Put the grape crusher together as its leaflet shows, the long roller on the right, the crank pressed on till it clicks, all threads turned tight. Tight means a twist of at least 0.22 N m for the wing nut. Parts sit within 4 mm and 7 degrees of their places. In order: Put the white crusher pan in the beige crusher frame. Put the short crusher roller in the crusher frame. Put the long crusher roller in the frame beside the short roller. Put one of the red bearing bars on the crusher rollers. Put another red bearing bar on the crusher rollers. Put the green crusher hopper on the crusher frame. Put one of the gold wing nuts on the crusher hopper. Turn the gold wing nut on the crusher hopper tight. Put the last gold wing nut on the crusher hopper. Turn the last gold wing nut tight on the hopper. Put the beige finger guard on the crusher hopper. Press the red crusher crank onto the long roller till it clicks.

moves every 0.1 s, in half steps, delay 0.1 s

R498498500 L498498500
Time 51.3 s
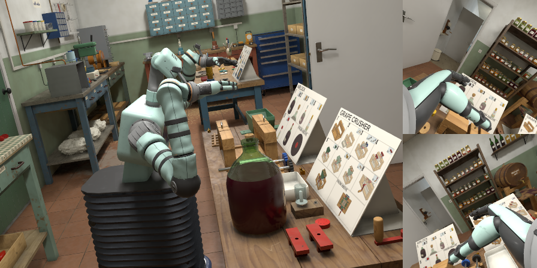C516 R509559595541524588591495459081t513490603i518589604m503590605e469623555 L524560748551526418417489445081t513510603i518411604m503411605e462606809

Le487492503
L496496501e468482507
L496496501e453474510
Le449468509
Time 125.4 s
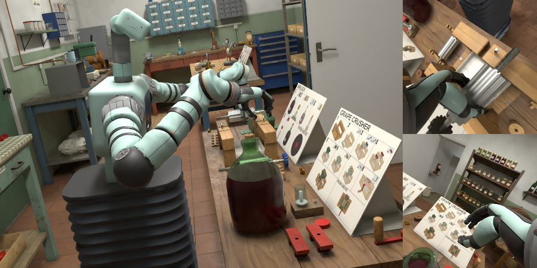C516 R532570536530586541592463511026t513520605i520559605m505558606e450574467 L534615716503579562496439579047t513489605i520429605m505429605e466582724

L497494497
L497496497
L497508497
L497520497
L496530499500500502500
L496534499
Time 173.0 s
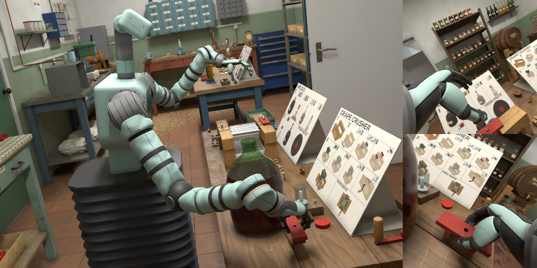C516 R544643504505594534600493504029t512517605i520558605m505558605e466624533 L537571704533586461407537504063t513499604i520423605m505424605e451591746

R498466500
R498480500
hold
hold
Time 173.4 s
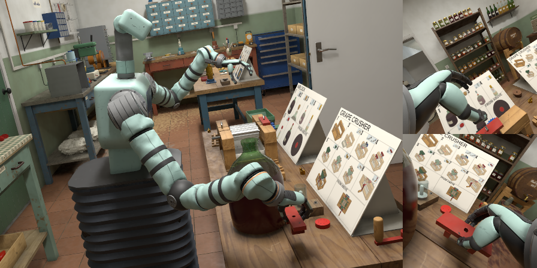C516 R544638504505594534600493504029t512517605i520558605m505558605e467623532 L537571704533586461407537504063t513499604i520423605m505424605e451591746

hold
R493480503
R485460503
R479444503
R475430503e498492483
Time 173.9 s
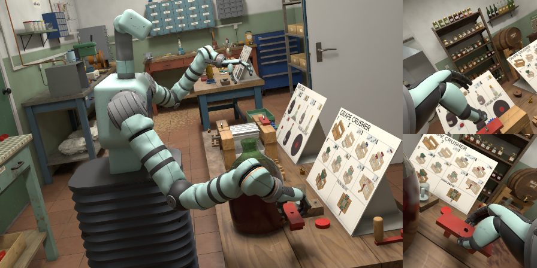C516 R542634505505594534600493504029t512517605i520558605m505558605e467622531 L537571704533586461407537504063t513499604i520423605m505424605e451591746

R469418503502500500500e496486472
R465408502e487480456
R463404502e482474443
R463404502e478466434
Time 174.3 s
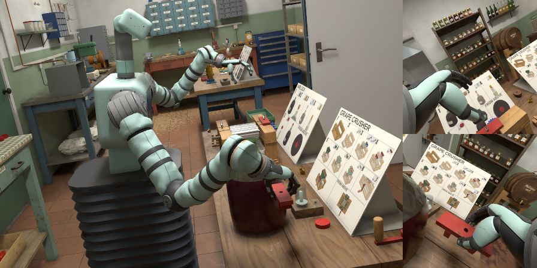C516 R536617505506594534600493504029t512517605i520558605m505558605e465620525 L537571704533586461407537504063t513499604i520423605m505424605e451591746

R461406500e473458428
R461406501e471450428
R461406510e472446432
R462410522504500501500e474444441
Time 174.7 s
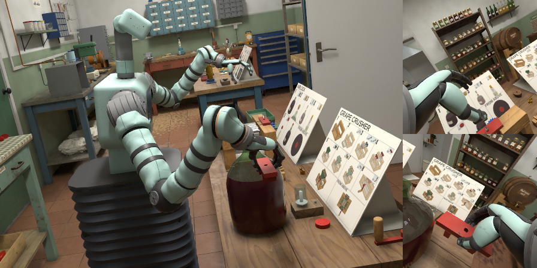C516 R528596506505594534600493504029t512517605i520558605m505558605e458611509 L537571704533586461407537504063t513499604i520423605m505424605e451591746

R470418544e480448452
R476428562e491454465
R482438570504500501500
R489448567
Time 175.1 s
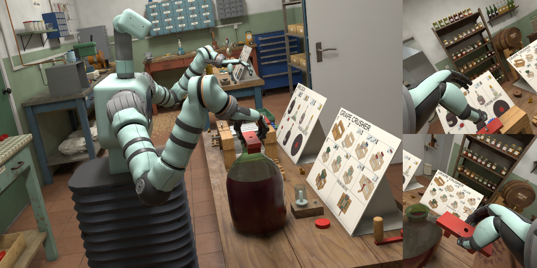C516 R521579515505594535600493503029t512517605i520558605m505558605e454600499 L537571704533586461407537504063t513499604i520423605m505424605e451591746

R493462552
R495472534
R496484518
R497492505e507504504
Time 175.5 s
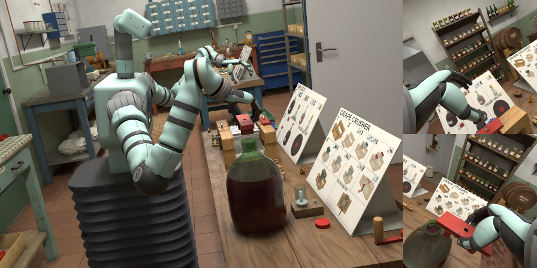C516 R520571527505593536600494503029t512517605i520558605m505558605e455591494 L537571704533586461407537504063t513499604i520423605m505424605e451591746

hold
hold
hold
B500503500
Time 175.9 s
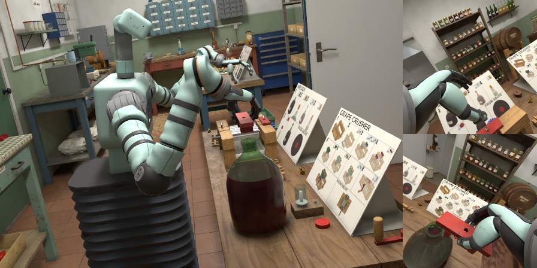C516 R520570528505593536600494503029t512517605i520558605m505558605e456592495 L537571704533586461407537504063t513499604i520423605m505424605e451591746

B499509500
B498515500
B497521500
B496527500
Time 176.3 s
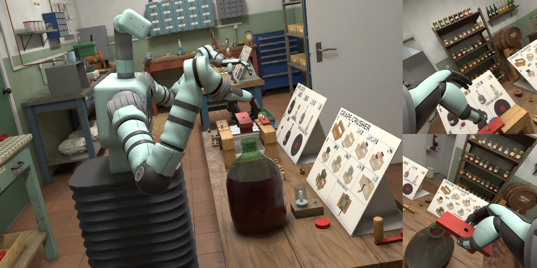C516 R520571530505593537600494503029t512517605i520558605m505558605e455592499 L537571707533586462407537505063t513499604i520423605m505424605e450591750

B495532500
B494538501
B493543501
B493548500
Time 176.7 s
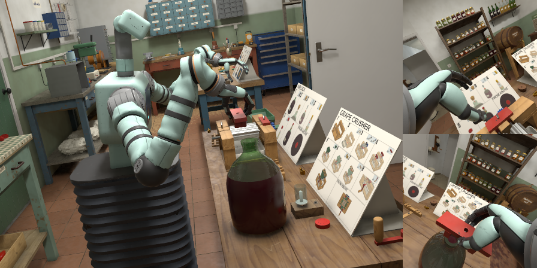C516 R517571545505593537600494503029t512517605i520558605m505558605e452592513 L534571722533586462407537504063t513499604i520423605m505424605e447591764

B493552500
B492556501
B491560501
B491563500
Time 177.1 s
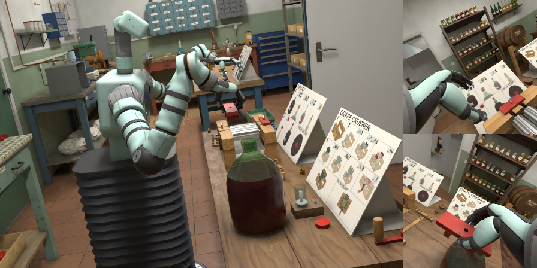C516 R513571568505593537600494503029t512517605i520558605m505558605e448592535 L529571745533586462407537504063t513499604i520423605m505424605e443591787

B490565500
B490567501
B490570501
B490570501
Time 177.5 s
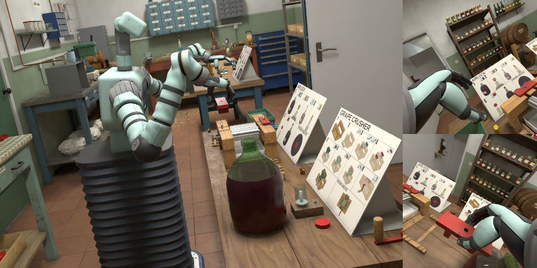C516 R507571597505593537600494504029t512517605i520558605m505558605e443592565 L523571774533586462407537504063t513499604i520423605m505424605e437591816

B490570501
B490571500
B490570500
B490568501
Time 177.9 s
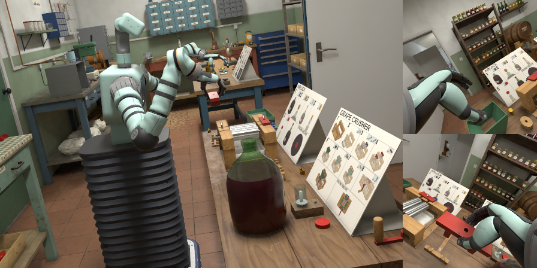C516 R502570629505593537600494504029t512517605i520558605m505558605e437592596 L517571806533586462407537504063t513499604i520423605m505424605e431591847

B490567501
B490565500
B491562500
B491559501
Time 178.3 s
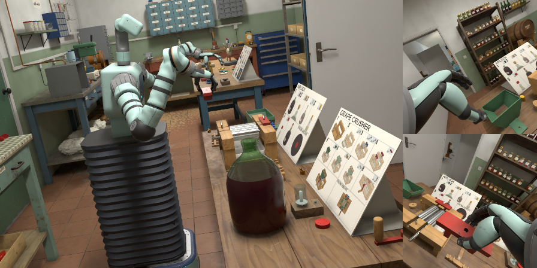C516 R496570659505593536600494504029t512517605i520558605m505558605e431592626 L511571836533586462407537504063t513499604i520423605m505424605e425591877

B492555501
B493551500
B493547500
B494542501
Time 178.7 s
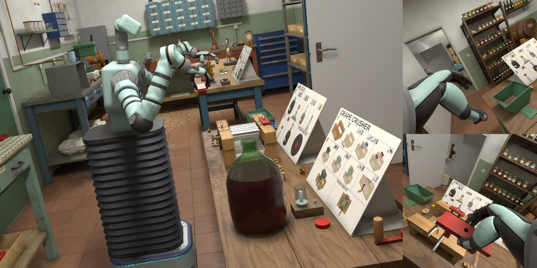C516 R491570685505593536600494504029t512517605i520558605m505558605e427592651 L506571861533586462407537503063t513499604i520423605m505424605e420591902

B495536501
B495531500
B496526500
B497520500
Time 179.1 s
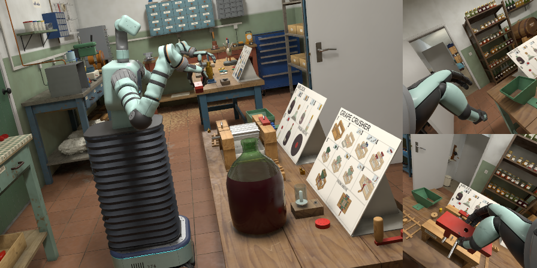C516 R488570701504593536600494504029t512517605i520558605m505558605e424592667 L503571878533586462407537503063t513499604i520423605m505424605e417591918

B498513500
B499507500
hold
hold
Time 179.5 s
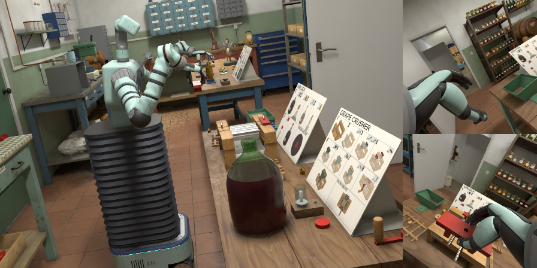C516 R487570708504593536600494504029t512517605i520558605m505558605e422592674 L502571885533586462407537503063t513499604i520423605m505424605e415591925

hold
hold
hold
R502508500
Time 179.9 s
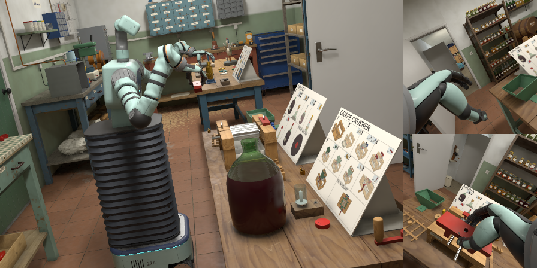C516 R487571707504593537600494504029t512517605i520558605m505558605e422592674 L502571884533586462407537503063t513499604i520423605m505424605e415591925

R509524498
R519544496
R528560496e515560542
R533572497498502500500e518568555
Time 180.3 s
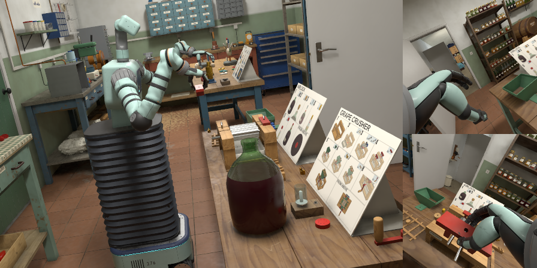C516 R489577707504593537600494504029t512517605i520558605m505558605e423597677 L502571884533586462407537503063t513499604i520423605m505424605e415591925

R537576500e517568563
R538578502e519564570
R540576503e521558572
R540572503e521546570
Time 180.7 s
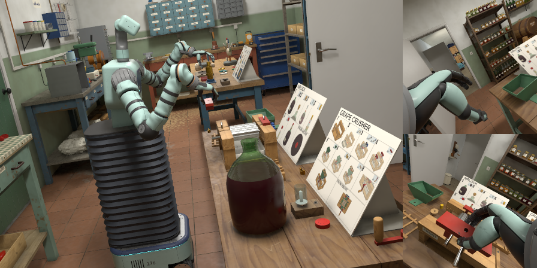C516 R498594706504593536600494504029t512517605i520558605m505558605e427612690 L502571884533586462407537503063t513499604i520423605m505424605e415591925

R536562502e519534562
R527544500e514522546
R516528500498502500500e510514529
R508512500t500518496i499491498m500492498e507506516
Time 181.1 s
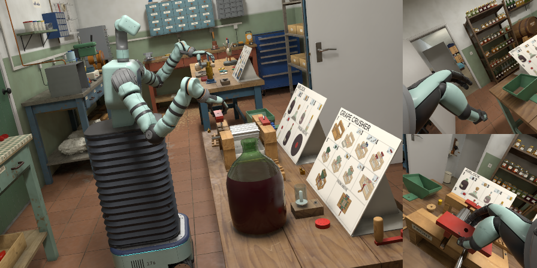C516 R506608706504593536600494504029t512517605i520558605m505558605e431620703 L502571884533586462407537503063t513499604i520423605m505424605e415591925

hold
hold
hold
hold
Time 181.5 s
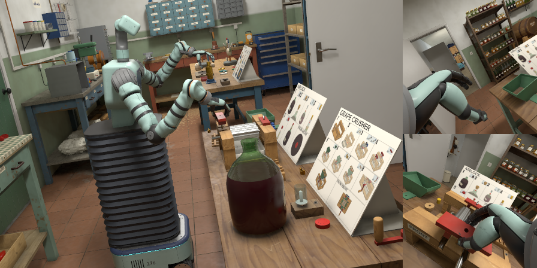C516 R507610706505593536600494503029t511517605i520558605m505559606e431621705 L502571884533586462407537503063t513499604i520423605m505424605e415591925

R498508502500502500500
R498520502498504500500t503517496m500491497
R498528502
R498532500
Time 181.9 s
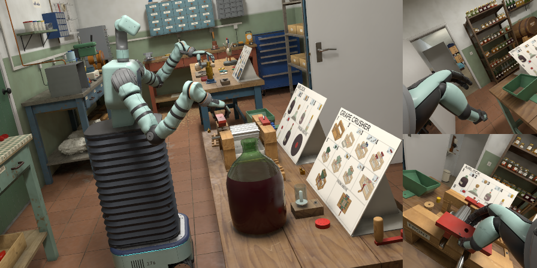C516 R507613707505594535600494502029t511517604i520558605m505559606e430622707 L502571884533586462407537503063t513499604i520423605m505424605e415591925

R498532500e494516527
R498528500
R498520500
R498514500
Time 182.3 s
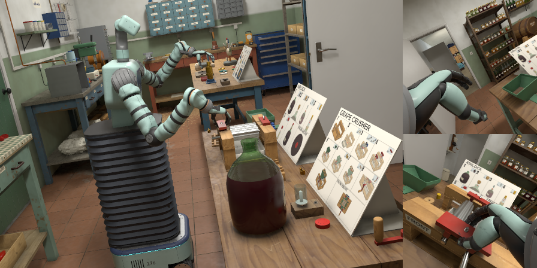C516 R508621707505594535600494501029t512517605i520558605m506558606e428625712 L502571884533586462407537503063t513499604i520423605m505424605e415591925

hold
R498502500
R498502500
hold
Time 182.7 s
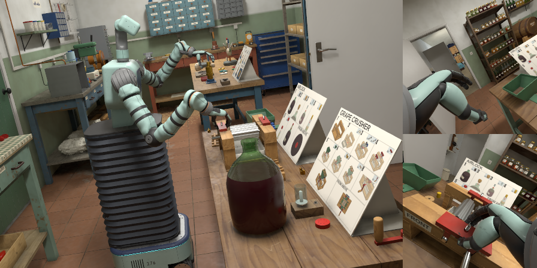C516 R508623707506594535600493502029t512517605i520558605m506558605e428626713 L502571884533586462407537503063t513499604i520423605m505424605e415591925

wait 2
Rt502513497i499493498m499494498
Rt501505500i500498500m500498500
Rt500499500i500501500m500501500
Rt500499500i500502500
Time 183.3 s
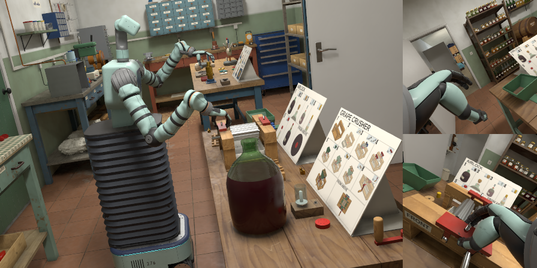C516 R508623707506594535600493502030t512516605i520558605m506558605e428626713 L502571884533586462407537503063t513499604i520423605m505424605e415591925

R498502500t500499500i500502500m500502501
Rt500498500i500502500m500503501
Rt500495500i500506500m500508501
Rt500494500i500508500m500512501
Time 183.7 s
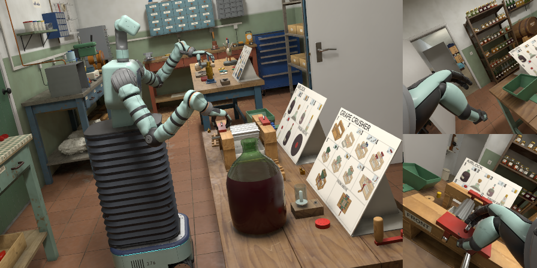C516 R508623707506594535600493501033t512514605i520560606m506559604e428626713 L502571884533586462407537503063t513499604i520423605m505424605e415591925

Rt501497500m499514501
Rm499512501
Rm499509501
Rm499507501
